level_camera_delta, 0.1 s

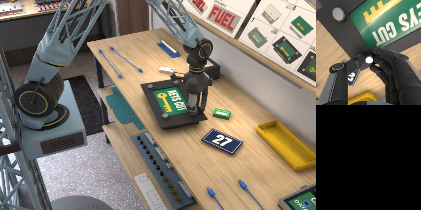R 138 791 1103, 0 100 0, 31 0 95, 20, tips 0 -21 176, 30 16 177, 0 23 179, -30 15 176. Camera 869, -1 57 82, 100 2 0

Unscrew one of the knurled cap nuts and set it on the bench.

R501500500500452500485t500505498i500501500m500492497r500500501
